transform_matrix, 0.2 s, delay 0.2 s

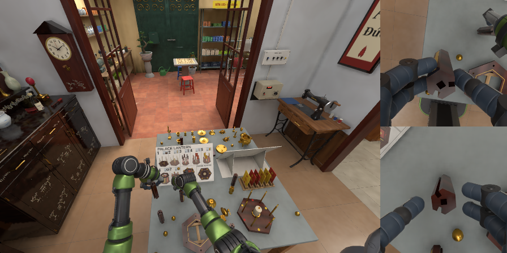R 619 -8 939, 14 -11 -98, -61 -80 0, 40, tips 0 -29 145, 12 27 147, -12 28 147. L 543 129 1156, 17 1 -98, 9 -100 0, 17, tips 0 17 145, 12 -15 146, -12 -20 146. Base. Head -6 38. Camera 121 -9 1841, 78 -9 -62, -11 -99 0
right matrix: 0.784 -0.606 0.137 0.619 -0.596 -0.796 -0.109 -0.008 0.175 0.004 -0.985 0.939; gripper: 0.040; thumb: 0.000 -0.029 0.145; index: 0.012 0.027 0.147; middle: -0.012 0.028 0.147
left matrix: 0.981 0.086 0.174 0.543 0.086 -0.996 0.012 0.129 0.174 0.003 -0.985 1.156; gripper: 0.017; thumb: 0.000 0.017 0.145; index: 0.012 -0.015 0.146; middle: -0.012 -0.020 0.146
base: 0.000 0.000 0.000
head: -0.110 0.660

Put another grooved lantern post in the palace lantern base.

right matrix: 0.788 -0.601 0.137 0.619 -0.591 -0.800 -0.108 -0.008 0.175 0.004 -0.985 0.920; gripper: 0.029; thumb: 0.000 -0.022 0.144; index: 0.012 0.021 0.145; middle: -0.012 0.021 0.146
left matrix: 0.981 0.086 0.174 0.542 0.085 -0.996 0.013 0.129 0.174 0.002 -0.985 1.157; gripper: 0.002; thumb: 0.000 0.009 0.143; index: 0.012 -0.014 0.146; middle: -0.012 -0.009 0.142
